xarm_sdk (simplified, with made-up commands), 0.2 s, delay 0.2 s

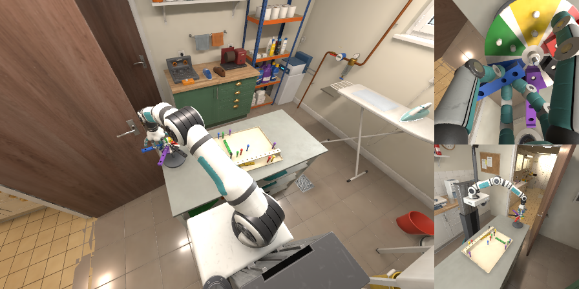R 702 267 195, 1 2 -100, -100 0 -1, 17, tips 0 -17 145, 89 -29 145, 9 13 145, -9 13 145, -88 -29 145. Base. Camera 14 159 932, 58 -25 -78, -39 -92 0
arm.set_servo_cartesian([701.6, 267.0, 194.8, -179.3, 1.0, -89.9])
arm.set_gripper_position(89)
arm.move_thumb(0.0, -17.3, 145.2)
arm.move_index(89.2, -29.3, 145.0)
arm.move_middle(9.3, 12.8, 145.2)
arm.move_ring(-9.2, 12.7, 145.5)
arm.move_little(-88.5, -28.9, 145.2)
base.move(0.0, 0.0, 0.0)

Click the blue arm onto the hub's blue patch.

arm.set_servo_cartesian([701.1, 266.5, 186.3, -179.2, 1.0, -89.9])
arm.set_gripper_position(8)
arm.move_thumb(0.0, 14.7, 119.3)
arm.move_index(89.9, -28.9, 144.6)
arm.move_middle(3.2, -12.2, 129.2)
arm.move_ring(-1.4, -15.2, 126.4)
arm.move_little(-88.6, -28.9, 145.2)
